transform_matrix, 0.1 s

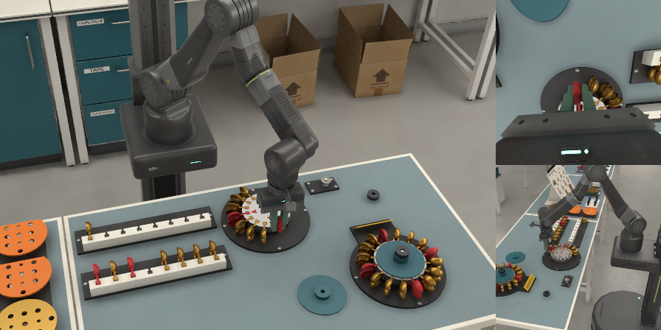R 562 191 63, 1 0 -100, 0 -100 0, 14. Base. Camera 1700 -256 1313, -72 23 -65, 27 96 3
matrix: 1.000 0.004 0.008 0.562 0.004 -1.000 -0.003 0.191 0.008 0.003 -1.000 0.063; gripper: 0.014
base: 0.000 0.000 0.000

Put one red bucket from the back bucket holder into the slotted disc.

matrix: 1.000 0.015 0.011 0.562 0.015 -1.000 0.002 0.190 0.011 -0.002 -1.000 0.048; gripper: 0.000
